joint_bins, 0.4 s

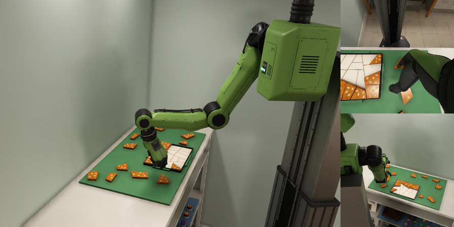R joints 20 3 71 -110 -123, 436 -239 933, 5 -55 -84, -59 66 -46, 40, tips 15 9 125, 15 84 125, 6 43 74, -10 40 66. Torso joints 926. Base. Camera 616 968 1618, -17 -92 -36, -99 16 7

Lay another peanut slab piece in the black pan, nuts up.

159 121 63 121 90 107 128 128 128 128 128 128 128 128 128 128 128 128 128 128 128 128
